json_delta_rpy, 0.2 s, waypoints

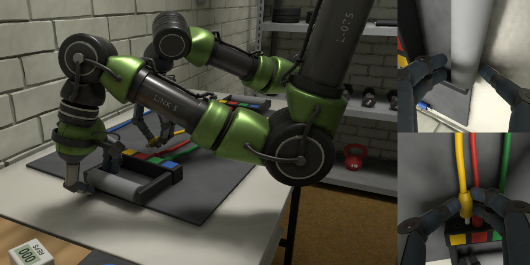R 476 161 52, -9 -1 -100, -100 2 9, 9, tips 0 -11 143, 12 16 147, -12 15 146. L 483 332 32, 16 -42 -90, 6 91 -41, 42, tips 0 30 145, 12 -29 147, -12 -29 146. Base. Camera 34 751 349, 45 -81 -36, -87 -49 1

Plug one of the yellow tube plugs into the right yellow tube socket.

{"right": {"position": {"x": 16.1, "y": 3.4, "z": -20.4}, "rotation": {"roll": 0.1, "pitch": -0.1, "yaw": -0.1}, "grip": 0.00, "thumb": {"thumb_x": 0.0, "thumb_y": 32.8, "thumb_z": -21.8}, "index": {"index_x": 0.0, "index_y": -33.0, "index_z": -19.0}, "middle": {"middle_x": 0.0, "middle_y": -33.0, "middle_z": -18.0}}, "left": {"position": {"x": 0.0, "y": 0.1, "z": -0.1}, "grip": 0.34, "thumb": {"thumb_x": 0.0, "thumb_y": 0.3, "thumb_z": 0.0}, "index": {"index_x": 0.0, "index_y": -0.5, "index_z": -0.4}, "middle": {"middle_x": 0.0, "middle_y": -0.3, "middle_z": -0.3}}, "base": {"forward": 0.1, "left": 0.1, "turn_left": 0.0}}
